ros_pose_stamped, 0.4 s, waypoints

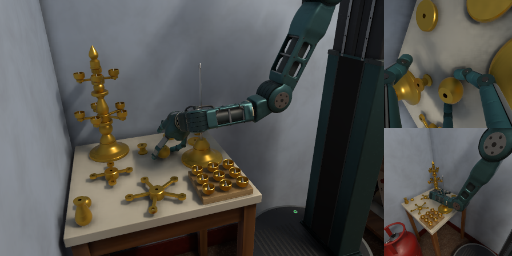R 549 -148 750, 26 -48 -84, -12 85 -52, 94, tips 0 -78 153, 18 10 153, -58 34 152. Base. Camera 717 812 1252, -24 -88 -41, -96 28 -3
pose: {position: {x: 0.5489, y: -0.1483, z: 0.7500}, orientation: {x: -0.094, y: 0.955, z: -0.260, w: 0.111}}
gripper: {position: 0.0937}
thumb: {thumb_x: 0.0000, thumb_y: -0.0775, thumb_z: 0.1527}
index: {index_x: 0.0181, index_y: 0.0105, index_z: 0.1527}
middle: {middle_x: -0.0581, middle_y: 0.0335, middle_z: 0.1525}
base: {forward: 0.0000, left: 0.0000, turn_left: 0.000}

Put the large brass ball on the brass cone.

pose: {position: {x: 0.5488, y: -0.1482, z: 0.7502}, orientation: {x: -0.094, y: 0.955, z: -0.260, w: 0.111}}
gripper: {position: 0.0639}
thumb: {thumb_x: 0.0000, thumb_y: -0.0773, thumb_z: 0.1527}
index: {index_x: 0.0060, index_y: 0.0031, index_z: 0.1509}
middle: {middle_x: -0.0322, middle_y: 0.0183, middle_z: 0.1524}
base: {forward: -0.0001, left: 0.0000, turn_left: 0.000}
